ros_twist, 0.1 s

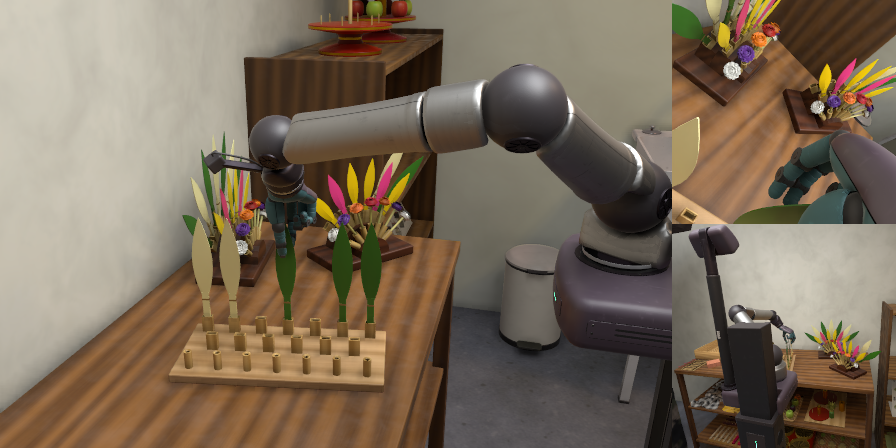R 603 93 189, 0 0 -100, 21 -98 0, 21, tips 15 29 124, 24 64 125, 6 65 125, -10 40 67, -22 39 60. Base. Camera 213 1055 619, 28 -89 -35, -96 -29 -1

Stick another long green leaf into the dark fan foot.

twist: {linear: {x: 0.000, y: 0.000, z: 0.000}, angular: {x: 0.00, y: 0.00, z: 0.00}}
gripper: {position: 0.016}
thumb: {thumb_x: 0.003, thumb_y: 0.050, thumb_z: -0.007}
index: {index_x: -0.005, index_y: -0.033, index_z: -0.010}
middle: {middle_x: -0.012, middle_y: -0.039, middle_z: -0.022}
ring: {ring_x: 0.000, ring_y: 0.000, ring_z: 0.000}
little: {little_x: 0.000, little_y: 0.000, little_z: 0.000}
cmd_vel: {linear: {x: 0.000, y: 0.000}, angular: {z: 0.00}}
